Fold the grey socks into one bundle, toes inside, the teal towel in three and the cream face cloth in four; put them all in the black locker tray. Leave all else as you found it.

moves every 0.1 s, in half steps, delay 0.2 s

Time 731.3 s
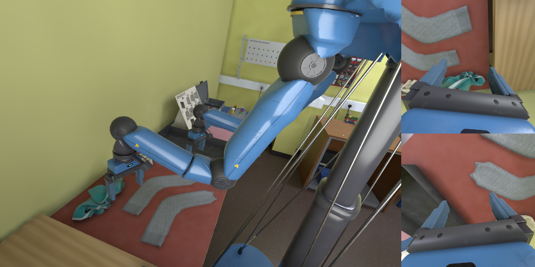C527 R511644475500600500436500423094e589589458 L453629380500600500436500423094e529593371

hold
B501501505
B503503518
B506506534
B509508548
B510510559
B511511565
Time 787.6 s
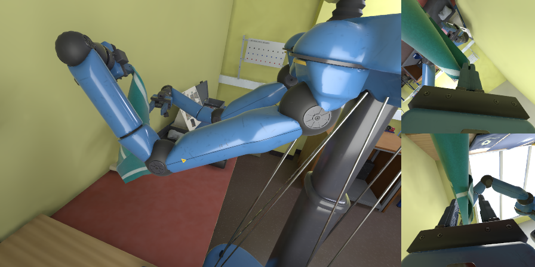C527 R461584456491511401600500491047e536591480 L444536423521531593450422538003e485577361

hold
hold
hold
hold
hold
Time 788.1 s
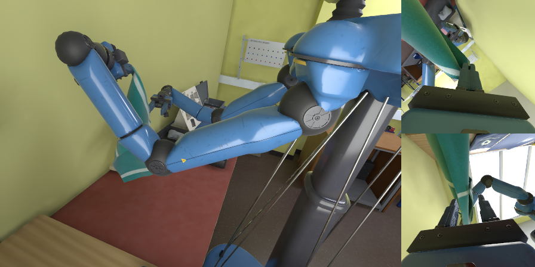C527 R461584456491511401600500491047e536591480 L444536423521531593450422538003e485577361

hold
hold
hold
hold
hold
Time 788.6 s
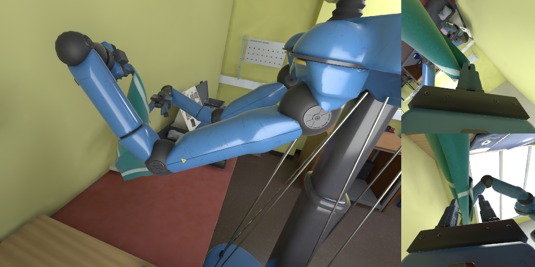C527 R461584456491511401600500491047e536591480 L444536423521531593450422538003e485577361

hold
hold
hold
hold
hold
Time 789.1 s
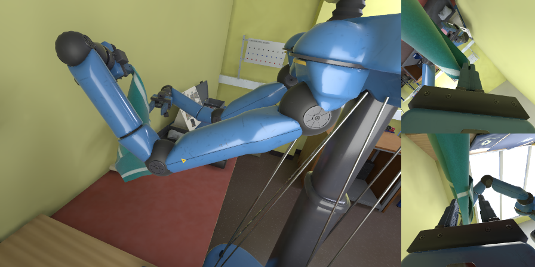C527 R461584456491511401600500491047e536591480 L444536423521531593450422538003e485577361

hold
hold
hold
hold
hold
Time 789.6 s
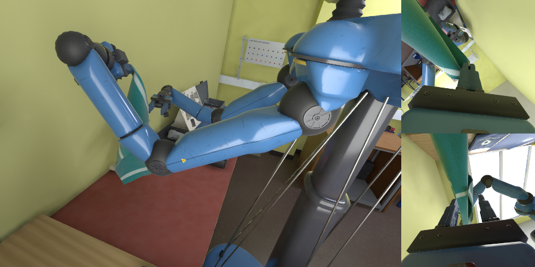C527 R461584456491511401600500491047e536591480 L444536423521531593450422538003e485577361

hold
hold
hold
hold
hold
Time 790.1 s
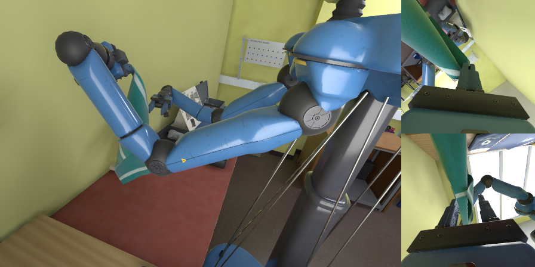C527 R461584456491511401600500491047e536591480 L444536423521531593450422538003e485577361

hold
hold
hold
hold
hold
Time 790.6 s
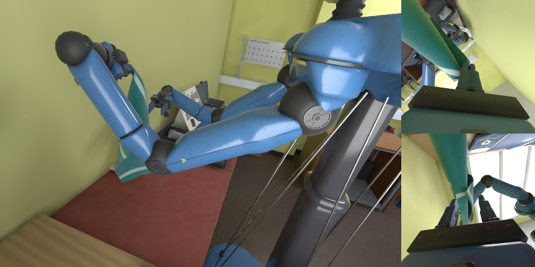C527 R461584456491511401600500491047e536591480 L444536423521531593450422538003e485577361

hold
hold
hold
hold
hold
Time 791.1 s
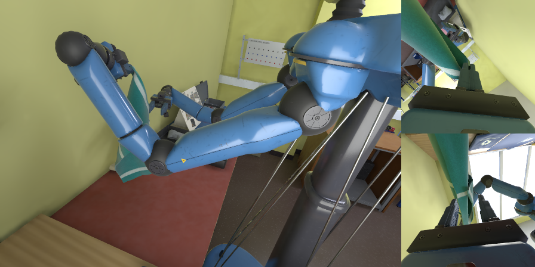C527 R461584456491511401600500491047e536591480 L444536423521531593450422538003e485577361

hold
hold
hold
hold
hold
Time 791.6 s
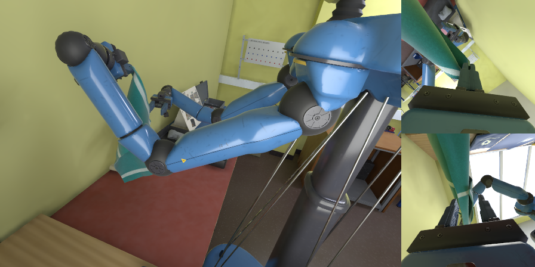C527 R461584456491511401600500491047e536591480 L444536423521531593450422538003e485577361

hold
hold
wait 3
R501500494
R505502473
R509504447
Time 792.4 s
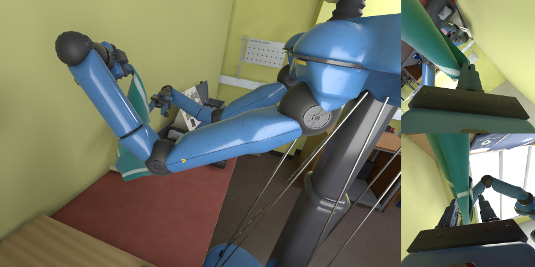C527 R461584456491511401600500491047e536591480 L444536423521531593450422538003e485577361

R509506434
R509506433
R511504435
R510504437
R510506437
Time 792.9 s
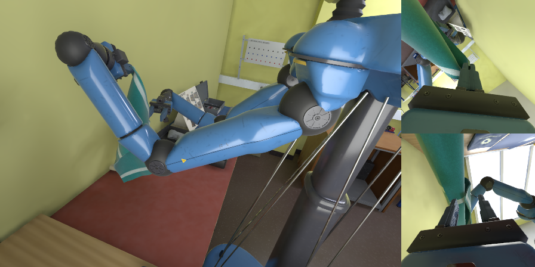C527 R462586443491511401600500491047e540597472 L444536423521531593450422538003e485577361

R510506441
R507504465
hold
hold
R500498502500500500460
